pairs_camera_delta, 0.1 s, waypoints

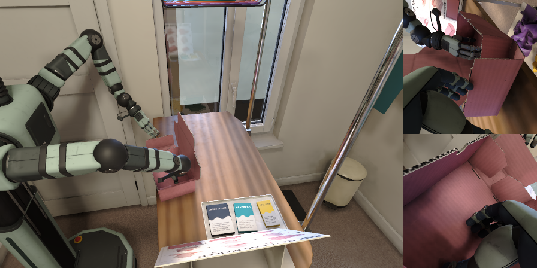R -117 207 1024, 1 82 57, -35 -53 77, 57, tips 12 5 104, 16 75 105, 4 73 105, -10 75 102. L -242 -10 1152, 53 57 64, -43 -47 77, 70, tips 13 2 105, 17 -78 106, 3 -82 105, -10 -82 102. Base. Camera 1661, 1 -80 -60

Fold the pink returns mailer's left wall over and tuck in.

R: position x=-1 y=+9 z=+4 rotation rx=-1.5 ry=+0.3 rz=+0.2 grip=+4 thumb thumb_x=+0 thumb_y=+0 thumb_z=+0 index index_x=+0 index_y=+0 index_z=+1 middle middle_x=-1 middle_y=+7 middle_z=+2 ring ring_x=+0 ring_y=+0 ring_z=+0 | L: position x=+21 y=+1 z=-26 rotation rx=-0.2 ry=+0.8 rz=+3.5 grip=+1 thumb thumb_x=+0 thumb_y=+0 thumb_z=+0 index index_x=+0 index_y=-2 index_z=+0 middle middle_x=+1 middle_y=+1 middle_z=+0 ring ring_x=+0 ring_y=+0 ring_z=+0 | base forward=+0 left=+0 turn_left=-0.1
